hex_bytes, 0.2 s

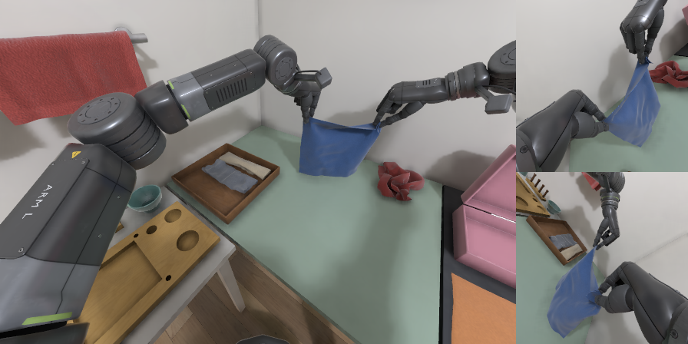R 337 230 457, -18 92 35, -86 -32 39, 0, tips 14 40 125, 17 54 126, 7 45 62, -10 43 56, -22 42 51. L 143 229 499, 16 97 17, -70 23 -68, 0, tips 13 -41 126, 16 -55 126, 7 -45 63, -10 -43 56, -22 -42 51. Base. Head 12 32. Camera 1262, -2 66 75, 100 4 0

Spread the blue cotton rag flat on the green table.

8C07FA8CD81881F7A1FFF8008008008008008008008008008008008008008008007FE8DB8BE7D57FF848FFF800800800800800800800800800800800800800800800800800800800800
